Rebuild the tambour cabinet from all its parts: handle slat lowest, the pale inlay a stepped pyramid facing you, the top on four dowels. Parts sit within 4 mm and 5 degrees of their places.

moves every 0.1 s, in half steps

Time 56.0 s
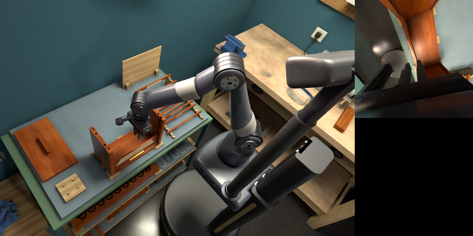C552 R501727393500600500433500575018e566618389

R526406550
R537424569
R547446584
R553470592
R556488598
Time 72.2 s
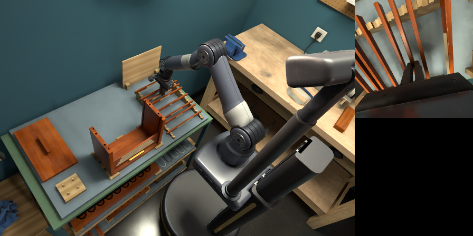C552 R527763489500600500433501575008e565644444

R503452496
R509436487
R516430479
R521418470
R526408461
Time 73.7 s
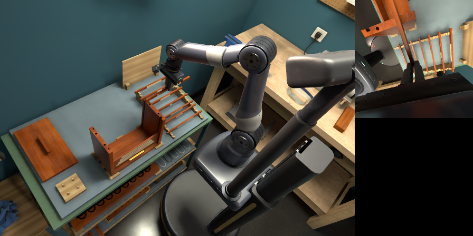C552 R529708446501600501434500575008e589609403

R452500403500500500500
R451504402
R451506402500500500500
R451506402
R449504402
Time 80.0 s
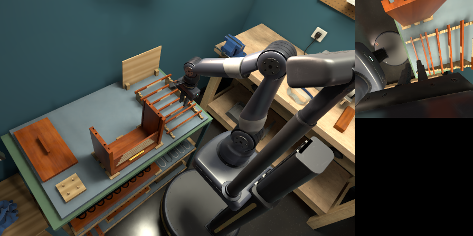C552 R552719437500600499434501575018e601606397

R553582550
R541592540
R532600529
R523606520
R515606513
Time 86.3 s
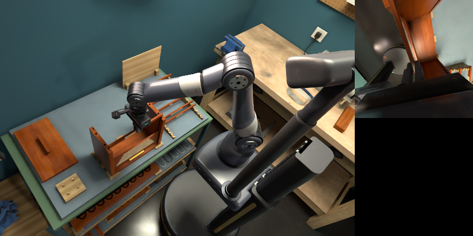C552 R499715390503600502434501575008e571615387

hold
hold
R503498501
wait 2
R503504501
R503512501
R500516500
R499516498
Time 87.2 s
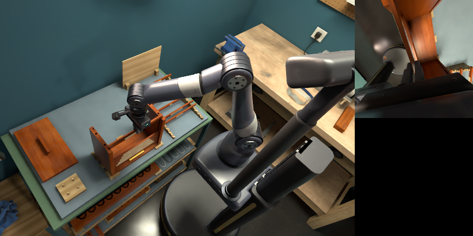C552 R499717390503600502434501575008e570615387

R500520500499500503500
R503526501497500504500
R503536501
R503548501499500503500
R503566501
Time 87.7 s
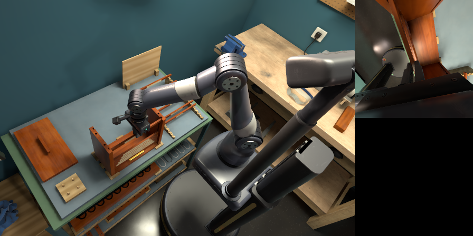C552 R499726390501600501434500575008e566618387

R505580502
R503576501
R503564501
R503544501
R503526501
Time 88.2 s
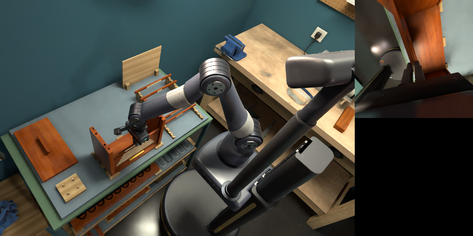C552 R499745390501600501434500575008e556625388

R503512501
hold
hold
R503500501500500500510
hold
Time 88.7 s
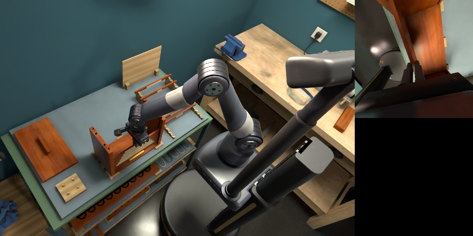C552 R499746390500600500434500575012e555625388

hold
R502498499
R502494499
R502472499
R501446502
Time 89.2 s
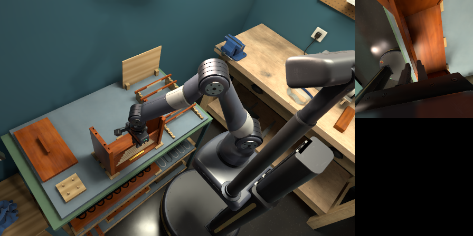C552 R499744390501600500434500575018e557624388

R503420505
R504402513
R505398529
R505408548
R507424570
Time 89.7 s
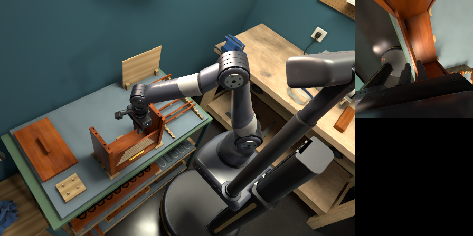C552 R500720396500600500434500575018e570616390

R510442586
R510464599
R511482606
R512494609
R512498609
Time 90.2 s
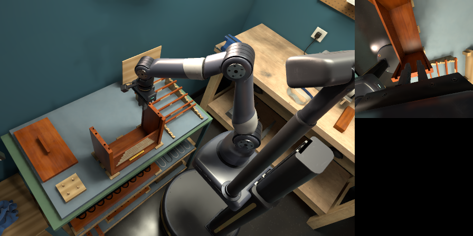C552 R502711422500600500434500575018e573615399

R512500609
R512500608
R512500608
R512498608
R512498608
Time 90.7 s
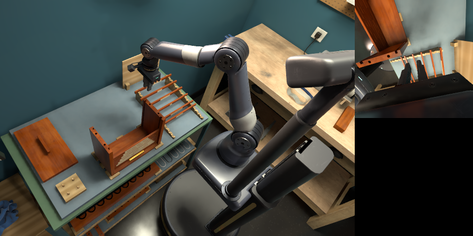C552 R505711451500600499433501575018e571619412

R512500608
R512506608
R512512605
R513524602
R515536597
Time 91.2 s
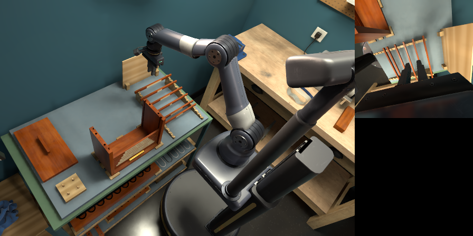C552 R508714480501600499433501575018e567629427

R515552588
R516568579
R514582566
R513590551
R514596533
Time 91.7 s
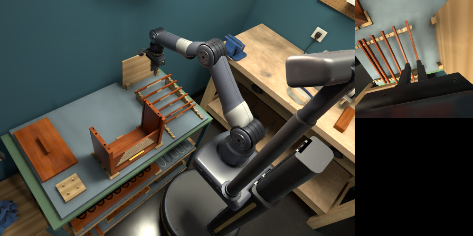C552 R512734500501600499433501575018e563644442

R513594523
R511576513
R507552505
R504524500
R502506499
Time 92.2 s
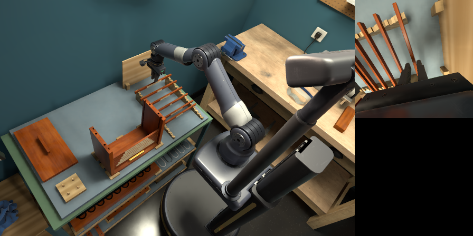C552 R514752504500600500434501575018e561653447

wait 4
R501498497
hold
hold
hold
R502514499
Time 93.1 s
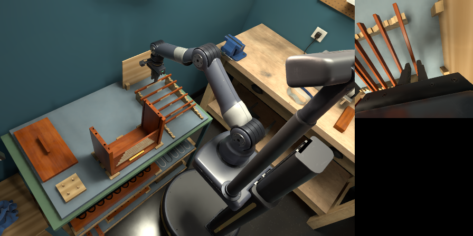C552 R514752504500600500434500575018e561653447

R502528499
R502534499
R502530499
R502518499
hold
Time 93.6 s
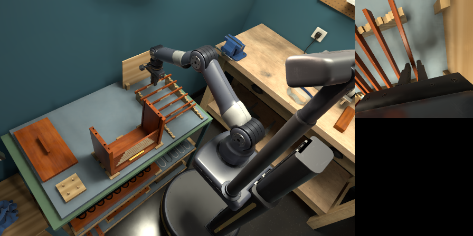C552 R514759504500600500434500575018e560657449

hold
R502498499500500500482
hold
hold
hold
hold
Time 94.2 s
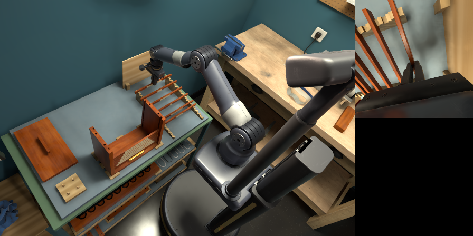C552 R514759504500600500434501575008e560657449

hold
R501476497
R503456496
R511442486
R519436475
R529424464
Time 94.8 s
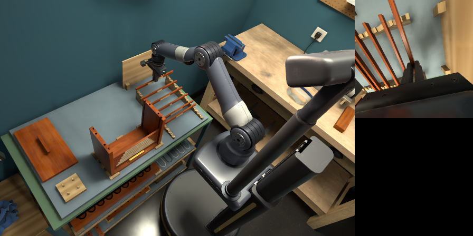C552 R515748501500600500434500575008e563648445

R536418454
R539414448
R539414446
R536414441
R531418434
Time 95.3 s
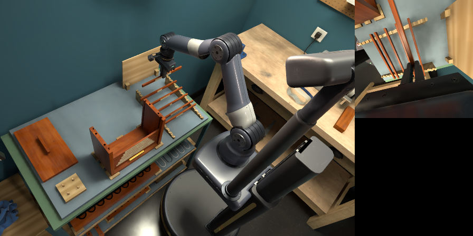C552 R525726487500600500434500575008e574627431

R524428424
R516434417
R503446410
R493458401
R484474397499500498500
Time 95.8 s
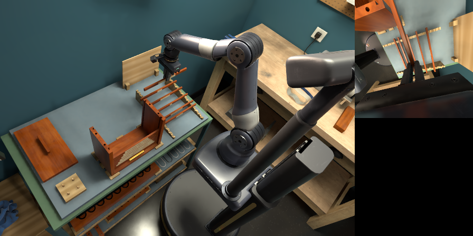C552 R527710464500600500434500575008e583614413

R475484397
R470494399
R466500401500500500500
R463504400
R462504398
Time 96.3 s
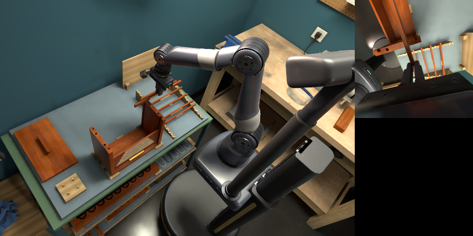C552 R518709436502600501434500575008e583611402

R461502401500500500500
R461504401
R464504402
R463504400
R464504402500500500500
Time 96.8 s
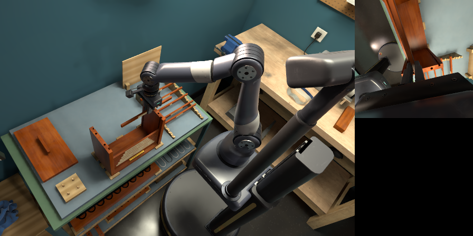C552 R507710410502600502434500575008e579611393

R467508407
R474510428
R481512447
R489516463
R492516475
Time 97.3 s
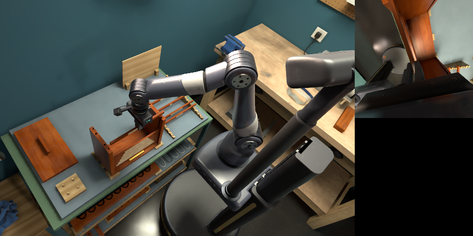C552 R500713392502600502434500575008e573614387

R497512488499500498500
hold
hold
hold
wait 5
R501506502
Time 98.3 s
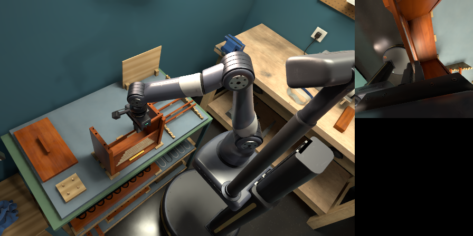C552 R500715390503600502434501575008e571615387

R501512502501500502500
R500516500
R499516498
R500520500498500501500
R503526501497500504500
